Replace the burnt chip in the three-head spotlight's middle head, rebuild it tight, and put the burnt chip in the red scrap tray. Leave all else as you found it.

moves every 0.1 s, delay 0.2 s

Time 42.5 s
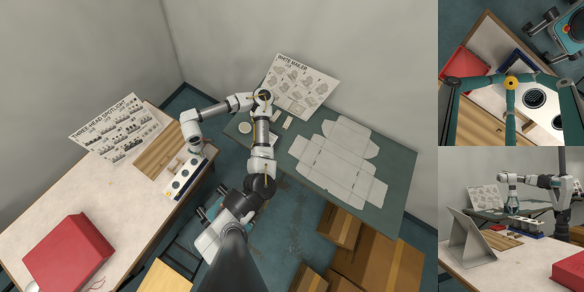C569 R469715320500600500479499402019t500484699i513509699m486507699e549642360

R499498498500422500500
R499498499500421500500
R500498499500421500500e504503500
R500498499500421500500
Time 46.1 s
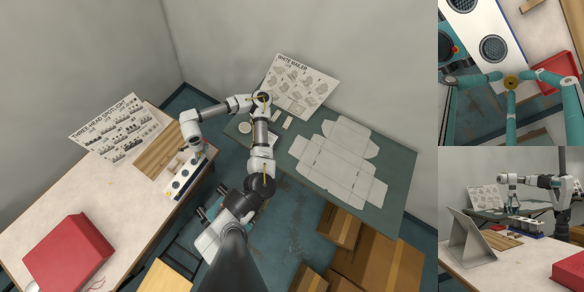C569 R469715320500600500528500596032t500478700i519511699m481512700e548646360

R500499499500578500500
R500499499500578500500
R500499499500578500500
R500499499500579500500e504497499
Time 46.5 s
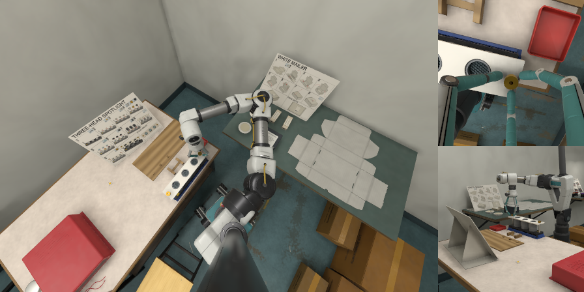C569 R469715320500600500590500544032t500478700i519511699m481512700e548645360

R500499499501579500500
R500499498501579500500
R500499498500578500500
R500499498500578500500e502497499
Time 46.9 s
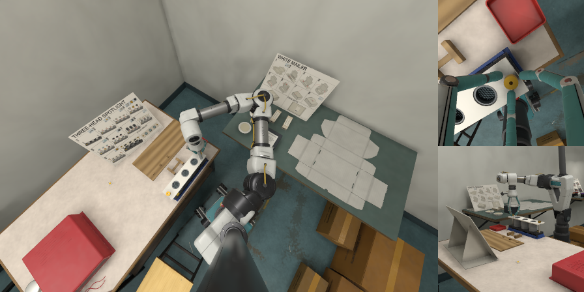C569 R469715321500600500593500462032t500478700i519511699m481512700e548644360

R500499499500578500500
R500498499500578500500
R500499498500578500500e503496499
R500499499500579500500
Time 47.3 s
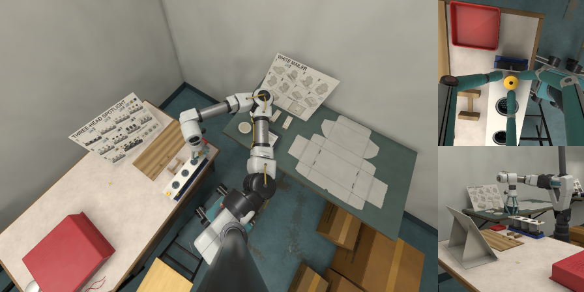C569 R469715320500600500534500406032t500478700i519511699m481512700e548643360

R500499498500579500500t500504500i498499500m503498500
R500499498500579500500t500506500i496498500m505497500e503495499
R500499498500575500500t500506500m505497500
R500499499500555500500t500506500i496498500m505497500
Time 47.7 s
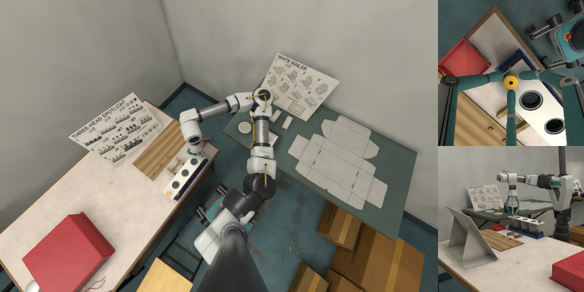C569 R469715320500600500453500412026t500481700i518510699m483510700e548642360

R499498498500532500500t500501499i496497500m501499499
Rt500503499i499499500m502498499
Rt500509497i491495497m509493496
Rt500516495i484492493m517489493
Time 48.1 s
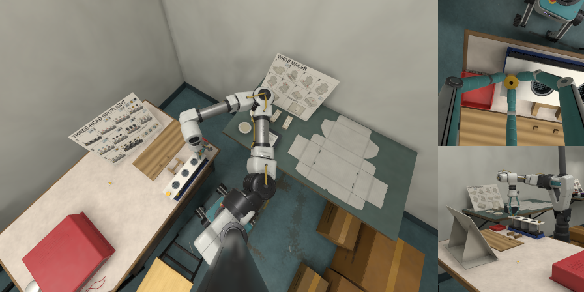C569 R469715320500600500418500443022t500482700i516508700m485509700e548640360

Rt500520493i479489491m522487491
R500498498500496500500t500519493
R500498498500477500500
R500498498500454500500t500518494
R500498498500435500500e503505500
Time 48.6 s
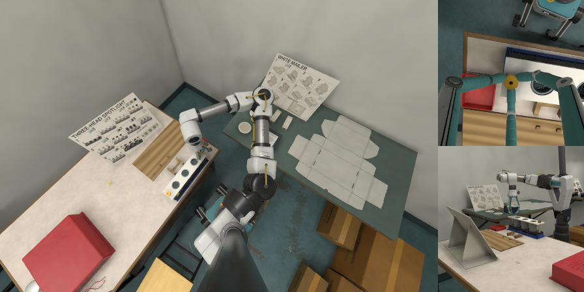C569 R469715320500600500418500443019t500484699i514508699m487508699e548640360

R499498498500426500500
R500498498500423500500
R500498498500422500500e504503500
R500498498500421500500
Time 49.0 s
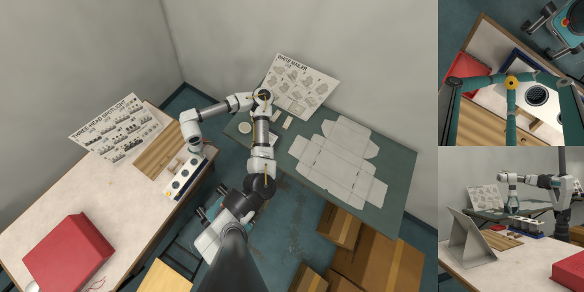C569 R469715320500600500469500405019t500485699i514508699m487508699e548642360

R500498498500421500500
R500498498500421500500
R500498498500421500500e505505501
R500498498501421500500
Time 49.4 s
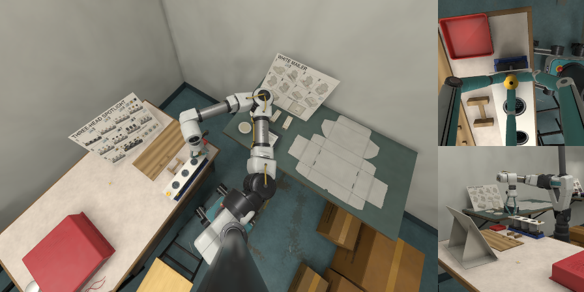C569 R469715320500600500550500413019t500485699i514508699m487508699e548643360

R500498498501422501500
R500498498500422500500e503504500
R500498499500422500500
R500498499500421500500
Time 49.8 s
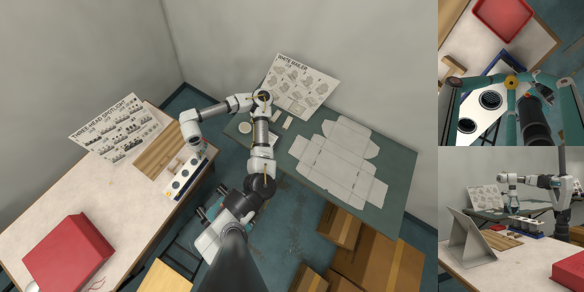C569 R470715320500600500598500479019t500485699i514508699m487509699e548644360

R500498499500421500500e504503500
R500498499500421500500
R500498499500422500500
R500498499500422500500
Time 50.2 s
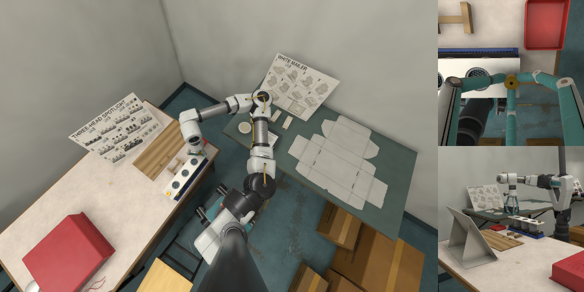C569 R469715320500600500581500559019t500485699i514508699m487508699e548645360

R500498499500422501500e504503499
R500498499500421501500
R500498499500421501500
R500498499500421500500
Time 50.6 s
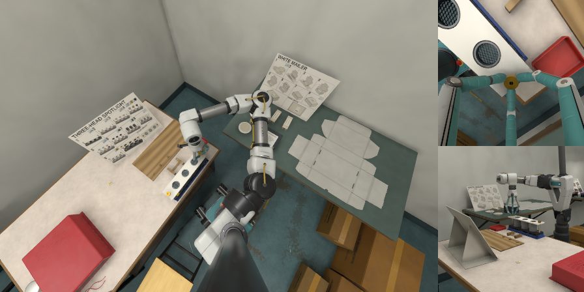C569 R470715320500600500511500599019t500485699i514508699m486508699e548646360

R499498499500422500500t500517494i481487491m522489491e502503500
R499498499501422500500
R499498499501422500500t500513496i485490494m516491494
R499498498501421500500t500505499i495497499m505497499
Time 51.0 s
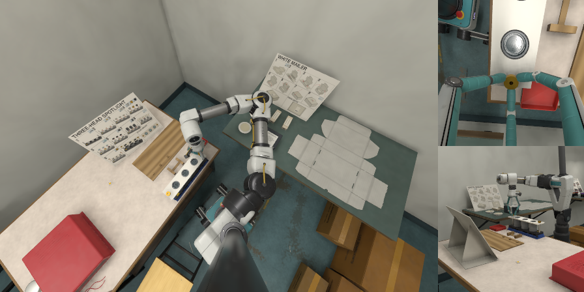C569 R470715320500600500433500574019t500485699i514508699m487509699e548647361

R499498498500425500500t500499500i500501500m499500500e503502500
R499498498500444500500i501501500m499501500
R500498499500471500500t500499500i502501500m499501500
R500498499500510500500t500499500i502501500m499502500
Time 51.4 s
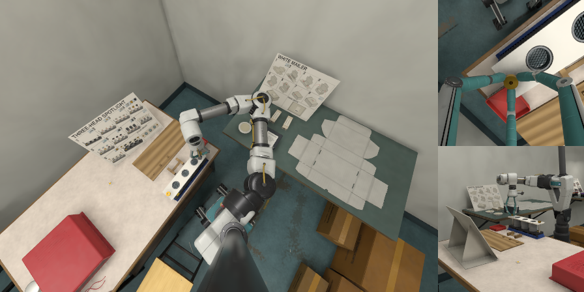C569 R469714320500600500400500502022t500482700i515509700m485508700e548648360

R500499499500542500500t500496500i504502500m496502500
R500499498500565500500t500496499i503502500
R500500498500575500500e502499499
R500499498500578500500t500499500
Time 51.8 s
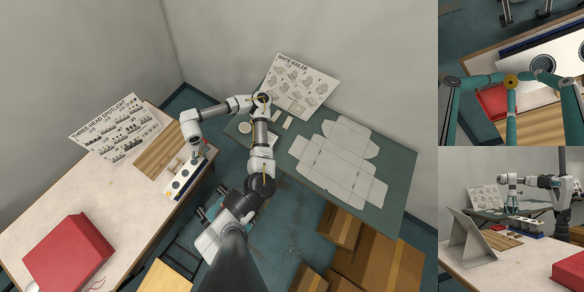C569 R469714320500600500400500510029t500479700i518510699m482511700e548648360

R500499499500579500500e504495499
R500499499500580500500
R500499499500580500500
R500500498500580500500e504499500
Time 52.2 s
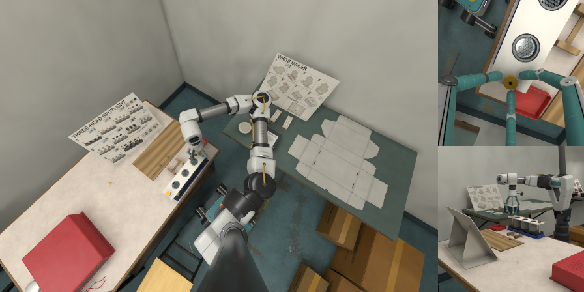C569 R469714320500600500440500580032t500477700i519511700m480511700e548647361

R500499498500580500500
R500499498500580500500e506496500
R500498498500580500500
R500499499500580500500
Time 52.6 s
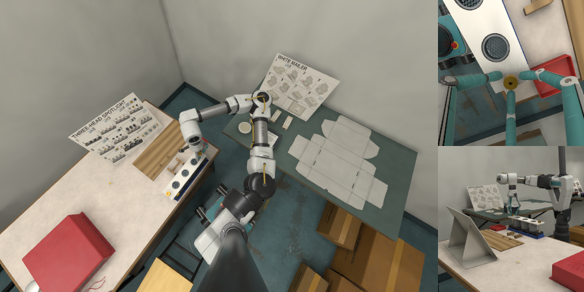C569 R469715320500600500521500598032t500477700i519511700m480511700e548646360

R500499499500580500500
R500499499500580500500e504496499
R500499499500579500500
R500499498500579500500
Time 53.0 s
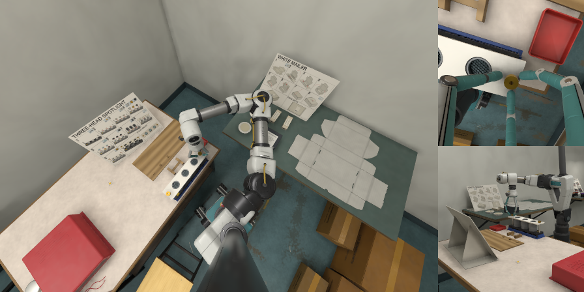C569 R469715320500600500587500549032t500477700i519511700m480511700e548645360

R500499498500580500500
R500499499500580500500e503497499
R500499499500580500500t500503500i498498500m503498500
R500499499500580500500t500505500i496497500m505497500
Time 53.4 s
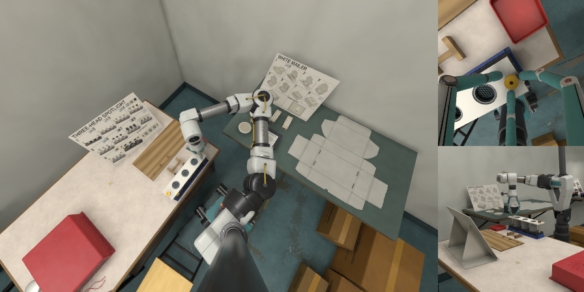C569 R469715320500600499594500467032t500477700i519511700m480511700e548644360

R500499498500576500500t500505500i496497500e503496499
R500498498500556500500t500505500i495498500m505497500
R500498498500533499500t500505500i495498500m505497500
Rt500502499i498500499m502499499
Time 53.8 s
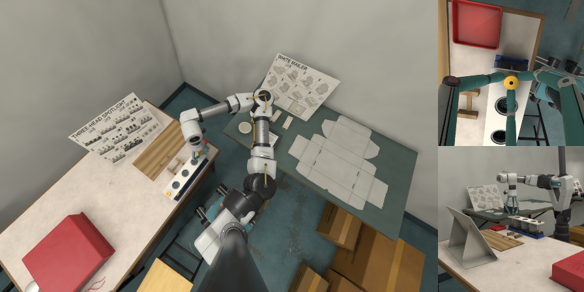C569 R470715320499600500538500408023t500482700i516509700m485509700e549642360

Rt500507497i490495496m509494496
Rt500514495i483491493m516490493
Rt500517494i478488491m521487491
R500499498500496500500
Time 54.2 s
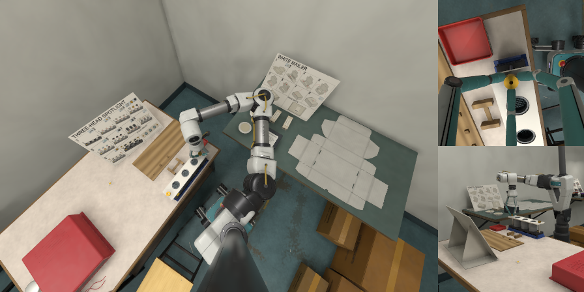C569 R470714320500600500520500402020t500484699i515508699m486509700e548642360

R500498498500476500500
R500498498500454500500m520487491
R500498499501435500500
R500498499501426501500e505505500
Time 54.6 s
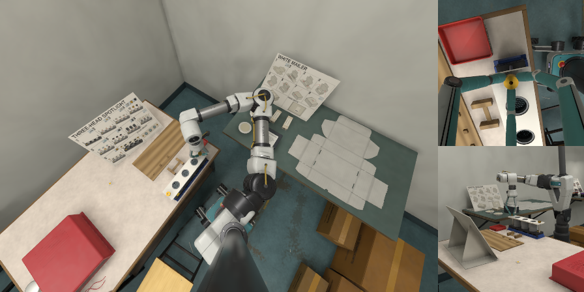C569 R470715320500600500530499405019t500484699i514508699m486507699e548642360

R500498498500423501500t500514495i484489493m519491492
R500498498500421500500t500511497i487490495m516493494e504502500
R500498498500421500500t500513496i485489494m518492493
R500498499501421500500t500514495i483488492m520490492
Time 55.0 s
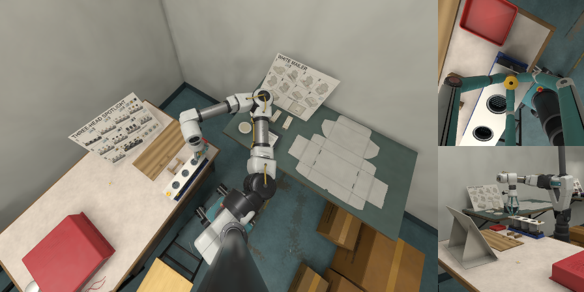C569 R470714320500600500588500453019t500484699i514508699m486507699e548644360

R500498499500421500500t500516494i480487491m521489491e503505500
R500498499500421500500
R500498499500421500500e504503500
R500498499500421500500m522489491
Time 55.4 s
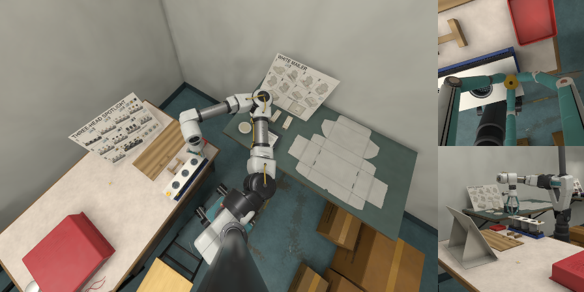C569 R469715320500600500594500534019t500484699i514508699m486508699e548645360

R500498499500421501500
R500498499500421500500e504503500
R500498499500421500500
R499498498500421500500
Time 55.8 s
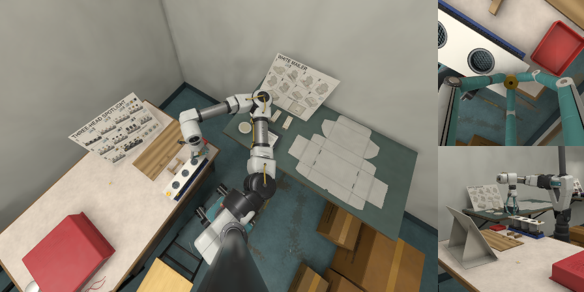C569 R470714320500600500537500593019t500484699i514508699m486508699e548646360

R499498498500421500500
R499498498500421500500e505503501
R500498498500421500500
R500498498500421500500
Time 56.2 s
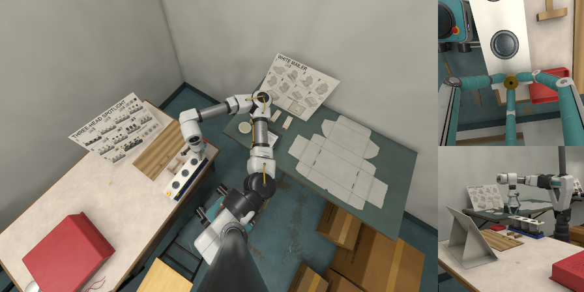C569 R469715320500600500455500589019t500484699i514508699m486508699e548647360

R500497499500420500500e505502500
R500496499500423500500
R499496499500443500500
R500497498500466500500
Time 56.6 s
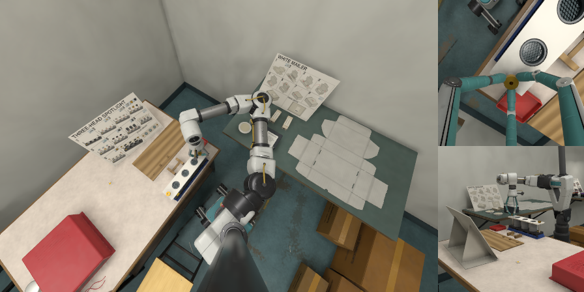C569 R470714320500600500403500526019t500485698i514507699m487509699e548647360

R500498498
Rt500515495m521487490
hold
hold
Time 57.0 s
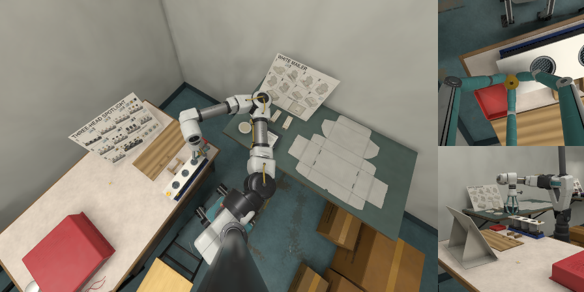C569 R469714320500600500401500486019t500485698i515507699m487509699e548648360

R500487499
R497477500501504500500m520487491
R486474509501523500500
R473480518500546500500e485489500
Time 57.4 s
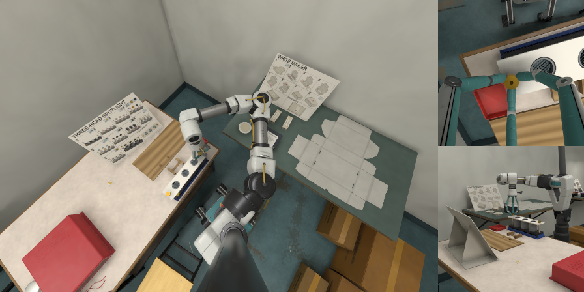C569 R470712320500600499401500486018t500485699i515507699m487508699e548647360

R461493527500564500500e477492500
R455504533500573500500i478489491m520486491
R453514534500576500500
R453520534500577500500
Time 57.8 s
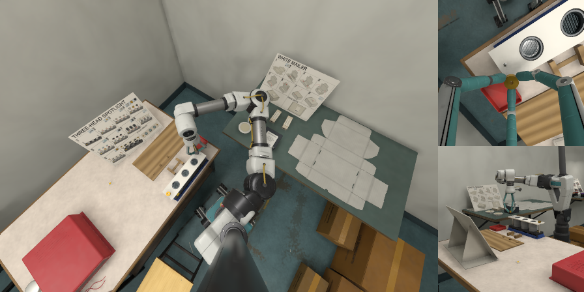C569 R461707326500600500405500531018t500485699i515507699m487508699e541644361

R454524533501578500500e472508500
R455527533501578500500e471509499
R457530531502578501500e471511498
R459534530502578501500e470513497
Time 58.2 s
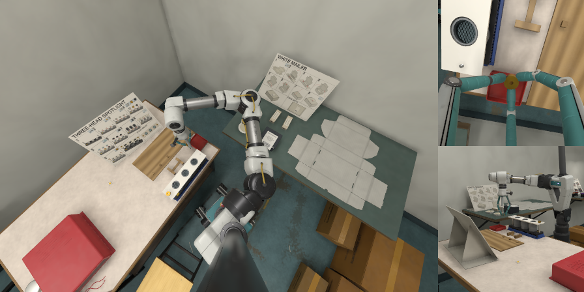C569 R447713337501600499459501591018t500485699i514507699m487508699e531646360

R462538528502578501500e471516496
R466542524501576501500e472519495
R474546518501566501500
R483546511501553501500
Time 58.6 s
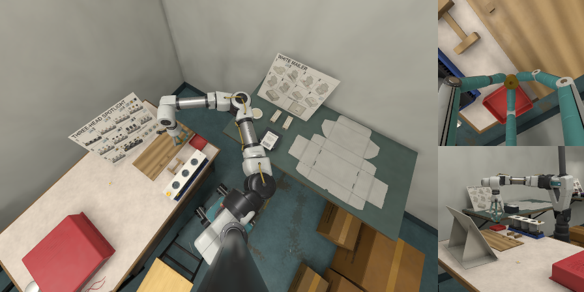C569 R435724347501600500540500592018t500485699i514507699m487508699e521650359

R492539505501534501500
R497529502501519501500
R499517500
Rt500511497i483492494m515490494
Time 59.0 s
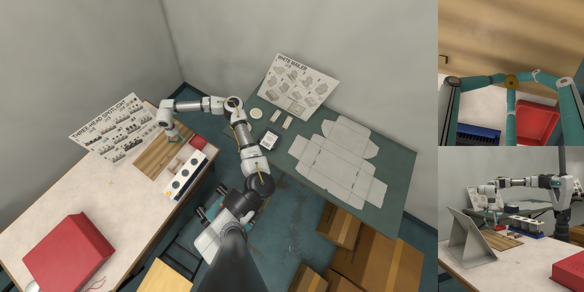C569 R429738351500600500582500557018t500485699i514507699m487508699e517656358

Rt500504499i494497498m505496498
Rt500499500i501500500m499500500
Rt500499500i502500500m499501500
Rt500498500i502501500m499501500
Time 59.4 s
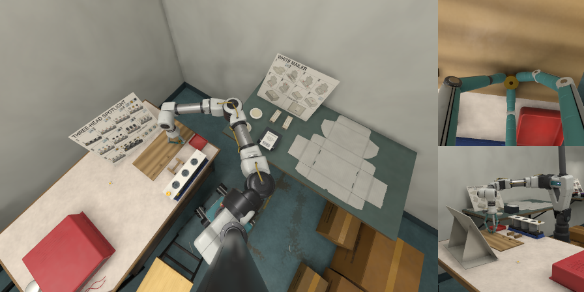C569 R429742351500600500584500554020t500484699i515508699m486508699e517658358

Rt500498500i502501500m499501500
Rt500494500i504503500m495503500
Rt500493500i506504500m493504500
hold
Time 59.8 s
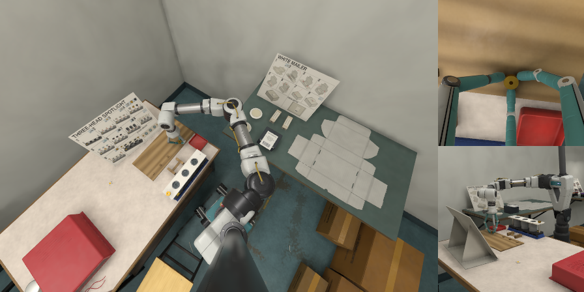C569 R429742351500600500584500554025t500481699i517509699m484509700e517658358

Rt500497500
Ri501501500
hold
hold
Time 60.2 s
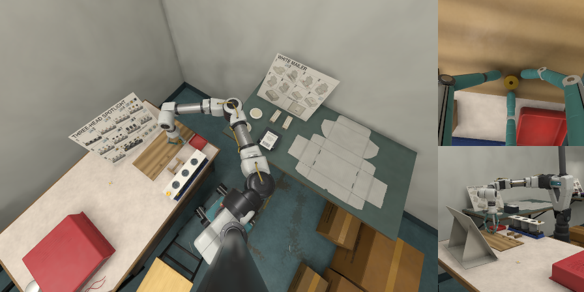C569 R429742351500600500584500554039t500474699i523513699m478513700e517658358

R499488498
R499476497500501500500
R499460491500510500500
R500451482500522500500
R500451464500538500500
R500455447500551500500e492478498
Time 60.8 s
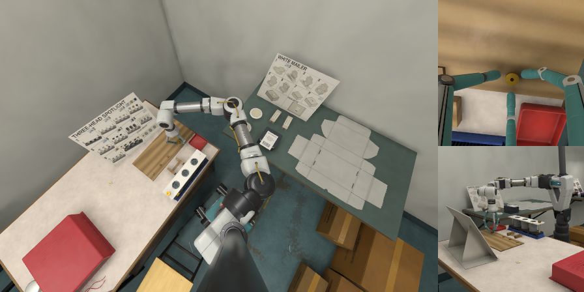C569 R428735350499600500587500550039t500474699i523513699m478513700e517654359

R499463433499560499500e485480496
R499468427499564499500
R499472423499565499500
R499475422500566499500
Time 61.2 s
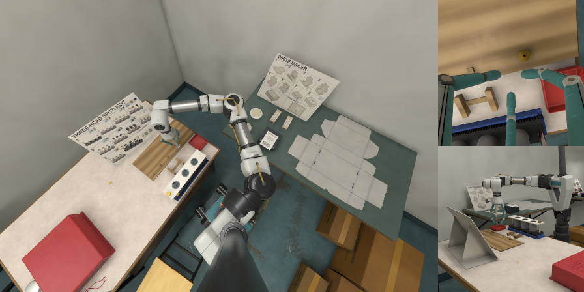C569 R428721335499600500600501500040t500474699i523513699m478513700e514646357

R500478421500566500500
R500480421500566500500
R500482420499566500500e463482481
R500484420499566500500
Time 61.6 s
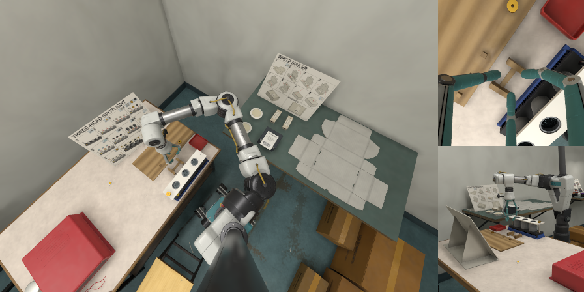C569 R428713311499600501576501436040t500474699i523513699m478513700e504641353

R499486419499566500500
R499489420499565500500
R499492423499563500500
R500496429499558500500
